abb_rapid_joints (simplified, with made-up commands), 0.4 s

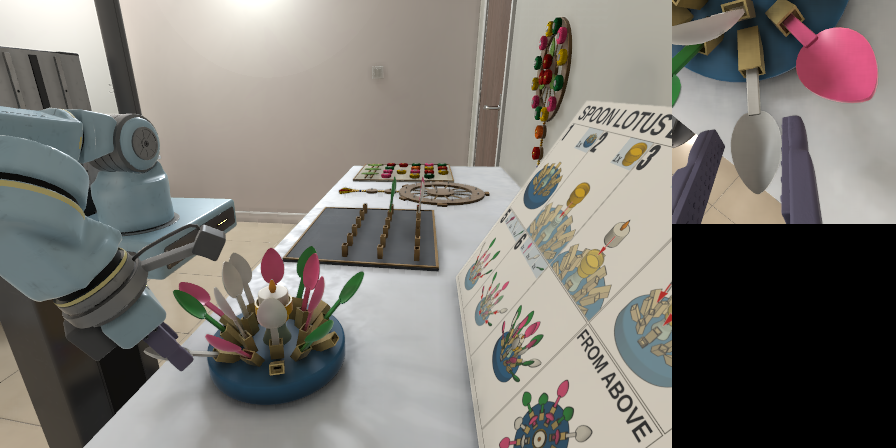R joints 94 77 77 91 148 -76 -44, 434 -407 74, 28 34 -90, 78 -63 0, 40. Torso joints 519. Camera 663 -674 315, -21 92 -33, 98 21 -4
MoveAbsJ [94.1,77.1,76.6,90.8,148.3,-75.7,-44.3], v10, fine, tool0;
g_MoveTo 39.8;
Set_torso [518.8];

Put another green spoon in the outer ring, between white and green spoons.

MoveAbsJ [96.0,70.9,80.7,94.0,154.2,-80.3,-42.5], v200, fine, tool0;
